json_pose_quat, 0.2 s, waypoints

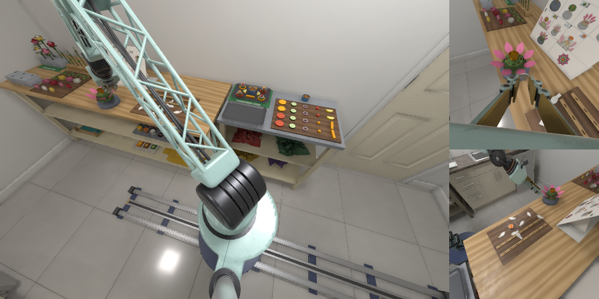R 1004 -492 169, 61 -31 -73, -50 -86 -6, 25. Base. Camera 2 141 745, 18 -55 -81, -95 -31 0
{"arm": {"position": [1.004, -0.492, 0.169], "rotation": [0.070, 0.896, -0.253, 0.358], "gripper": 0.025}, "base": [0.000, 0.000, 0.000]}

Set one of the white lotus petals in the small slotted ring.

{"arm": {"position": [1.052, -0.490, 0.167], "rotation": [0.087, 0.888, -0.199, 0.406], "gripper": 0.000}}
